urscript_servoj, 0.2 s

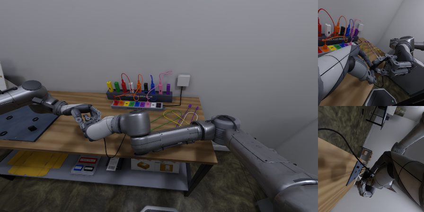R joints 63 14 -77 118 17 -35 -31, 424 307 172, 63 71 -32, -75 66 -3, 3, tips 16 36 134, 17 63 136, 7 47 79, -11 44 70. L joints 19 88 -24 110 153 -63 -12, 432 316 151, -56 -66 -50, -77 64 1, 3, tips 18 -38 122, 20 -65 123, 7 -48 68, -11 -47 60. Torso joints 651. Base. Head 4 42. Camera 138 9 556, 74 5 -67, 7 -100 0
servoj([1.1037, 0.2371, -1.3516, 2.0587, 0.3013, -0.6091, -0.5457]) # right
rq_move(248) # right
set_thumb([0.016, 0.036, 0.134]) # right
set_index([0.017, 0.063, 0.136]) # right
set_middle([0.007, 0.047, 0.079]) # right
set_ring([-0.011, 0.044, 0.070]) # right
servoj([0.3360, 1.5401, -0.4223, 1.9196, 2.6745, -1.0974, -0.2151]) # left
rq_move(249) # left
set_thumb([0.018, -0.038, 0.122]) # left
set_index([0.020, -0.065, 0.123]) # left
set_middle([0.007, -0.048, 0.068]) # left
set_ring([-0.011, -0.047, 0.060]) # left
set_torso([0.651])
set_base([0.000, 0.000, 0.0000])
set_head([0.0742, 0.7369])

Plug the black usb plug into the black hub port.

servoj([1.1044, 0.2371, -1.3517, 2.0576, 0.3022, -0.6091, -0.5457]) # right
rq_move(255) # right
set_thumb([0.020, 0.071, 0.118]) # right
set_index([0.024, 0.028, 0.117]) # right
set_middle([0.007, 0.047, 0.076]) # right
set_ring([-0.011, 0.044, 0.067]) # right
servoj([0.3355, 1.5414, -0.4219, 1.9212, 2.6746, -1.0962, -0.2156]) # left
rq_move(255) # left
set_thumb([0.016, -0.052, 0.117]) # left
set_index([0.021, -0.052, 0.117]) # left
set_base([0.000, 0.000, 0.0001])
set_head([0.0730, 0.7369])
